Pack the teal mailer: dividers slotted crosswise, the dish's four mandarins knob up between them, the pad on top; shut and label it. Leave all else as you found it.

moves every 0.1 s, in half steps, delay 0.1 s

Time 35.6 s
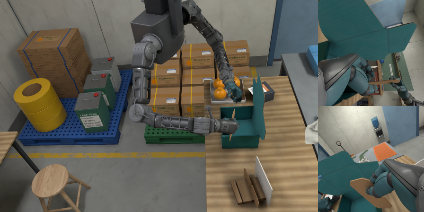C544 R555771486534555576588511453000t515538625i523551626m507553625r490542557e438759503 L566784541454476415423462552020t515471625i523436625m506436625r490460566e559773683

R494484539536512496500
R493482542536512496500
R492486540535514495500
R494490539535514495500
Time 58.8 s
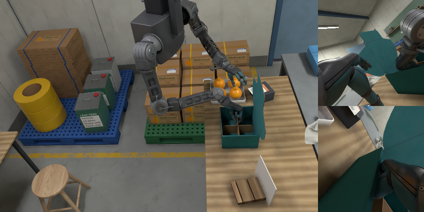C544 R574832538504589455600493495003t515537624i524554626m507554625r490543556e459783540 L585801586535577446459564564096t515510624i524397625m507396625r490460566e535769715

Rt500497500i500506500r500497506
Rm500503500r500498507
Rr500499505
Rr500500504
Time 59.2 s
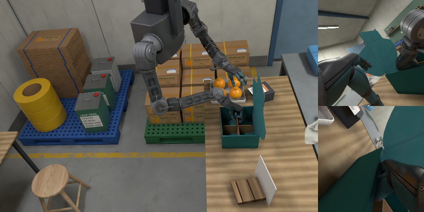C544 R574832538504589455600493495014t515532624i524561625m507561625r490540562e459783540 L585801586535577446459564564096t515510624i524397625m507396625r490460566e535769715

hold
hold
hold
hold
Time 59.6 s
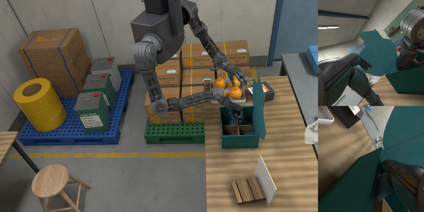C544 R574832538504589455600493495014t515532624i524561626m507561625r490540566e459783540 L585801586535577446459564564096t515510624i524397625m507396625r490460566e535769715

hold
hold
hold
hold
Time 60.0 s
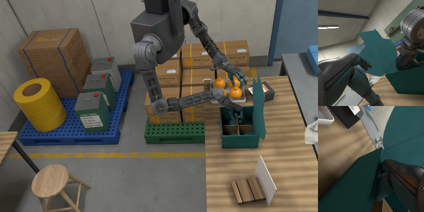C544 R574832538504589455600493495014t515532624i524561626m507561625r490540566e459783540 L585801586535577446459564564096t515510624i524397625m507396625r490460566e535769715

hold
hold
hold
R500466500 L501512521511496510500
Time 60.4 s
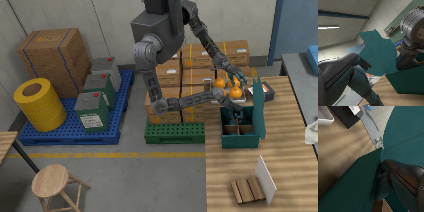C544 R574832538504589455600493495014t515532624i524561626m507561625r490540566e459783540 L585801586535577446459564564096t515510624i524397625m507396625r490460566e535769715

R499428498 L502526541522494517500
R497400492 L504532554529492520500
R489398479 L503532553530492521500
R479406459499502498500 L500532549528492522500
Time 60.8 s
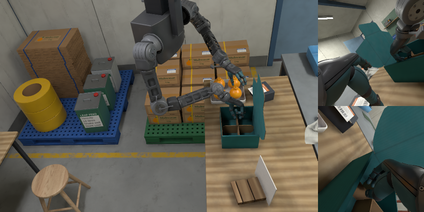C544 R574820538504589455600493495014t515532624i524561626m507561625r490540566e459782539 L585806594530585457451552570096t515509624i524397625m507396625r490460566e543763720

R473418442501504494500 L503532550530494521500
R465438423503506493500 L504532552530494521500
R460452407504508491500e451480448 L502530548527494521500
R458460399505510490500e444476448 L500520531517494513500
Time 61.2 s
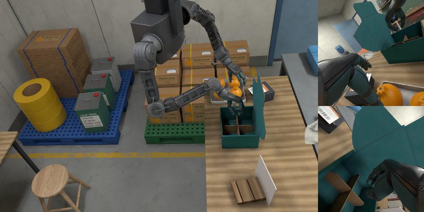C544 R568803527506590456599490493014t515532624i524561626m507561625r490540566e454780531 L586813605517596478441528576096t515510624i524397625m507396625r490460566e552754723

R457462397506510487500e441472452
R455462396504512488500e442470456 L500500500501500502500
R457464397505512490500
R458464399505510490500
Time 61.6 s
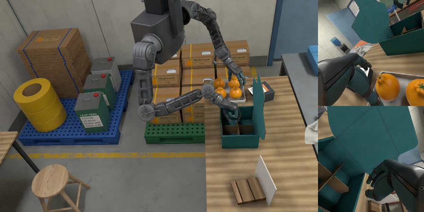C544 R559795506511591459597482485014t515532624i524561626m507561625r490540566e442774521 L585815609512598485438519576096t515509624i524397625m507396625r490460566e554752723

R457462397504510488500
R454462397504510488500
R457462397504510488500
R458464396504510488500
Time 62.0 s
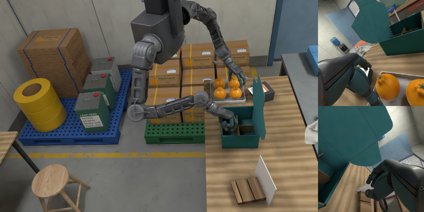C544 R550788485515591461594475478014t515532624i524561626m507561625r490540566e431767514 L586815609512598485438519576096t515509624i524397625m507396625r490460566e554752723

R457464397504510488500
R457464397505510490500
R459464405505510490500
R475476438
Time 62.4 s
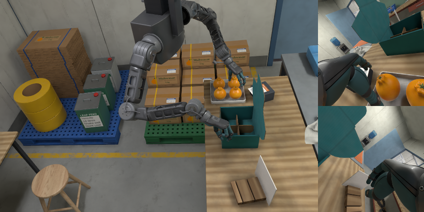C544 R541780464520591463590468470014t515532624i524561626m507561625r490540566e423759509 L586815609512598485438519576096t515509624i524397625m507396625r490460566e554752723

hold
hold
hold
R500500500
